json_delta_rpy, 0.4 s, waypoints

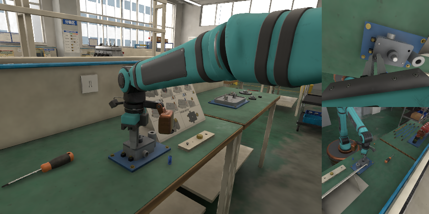R 699 -252 71, 0 -1 -100, 36 -93 1, 10. Camera 289 212 390, 53 -80 -28, -83 -56 4

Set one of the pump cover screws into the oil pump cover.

{"arm": {"position": {"x": 0.6, "y": 0.1, "z": 0.5}, "rotation": {"roll": 0.1, "pitch": 0.3, "yaw": 1.6}, "grip": 0.23}}
